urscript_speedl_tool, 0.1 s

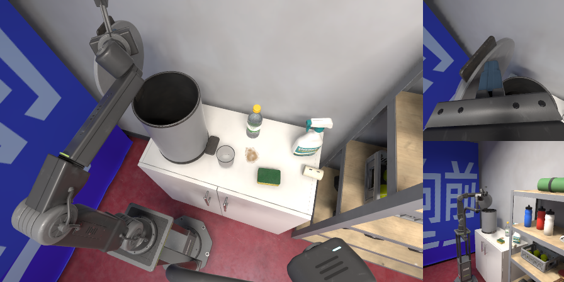R -289 391 521, -33 38 87, 94 0 35, 0. Camera 973, -7 89 45, 100 8 0

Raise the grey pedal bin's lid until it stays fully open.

speedl(in_tool([0.032, -0.080, 0.060, 0.00, 0.00, 0.00]), a=5)
rq_move(254)
